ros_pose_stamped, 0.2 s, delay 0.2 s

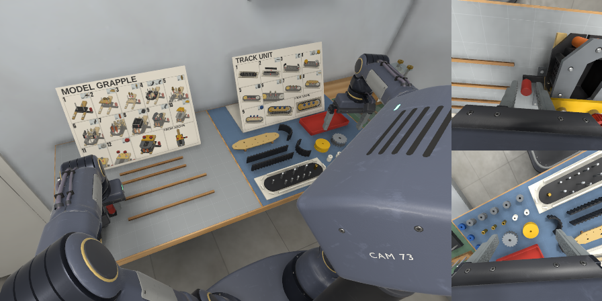R 410 -454 162, 0 0 -100, 34 94 0, 110. L 436 335 75, 21 0 -98, 1 100 0, 34. Base. Camera -43 204 749, 61 -29 -73, -39 -92 4
right_pose: {position: {x: 0.4102, y: -0.4536, z: 0.1616}, orientation: {x: 0.174, y: 0.985, z: 0.002, w: 0.001}}
right_gripper: {position: 0.1100}
left_pose: {position: {x: 0.4357, y: 0.3350, z: 0.0751}, orientation: {x: 0.005, y: 0.995, z: 0.000, w: 0.104}}
left_gripper: {position: 0.0340}
base: {forward: 0.0000, left: 0.0000, turn_left: 0.000}

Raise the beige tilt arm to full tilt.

left_pose: {position: {x: 0.4357, y: 0.3348, z: 0.0752}, orientation: {x: 0.005, y: 0.995, z: 0.000, w: 0.104}}
left_gripper: {position: 0.0000}
base: {forward: -0.0001, left: -0.0002, turn_left: 0.000}
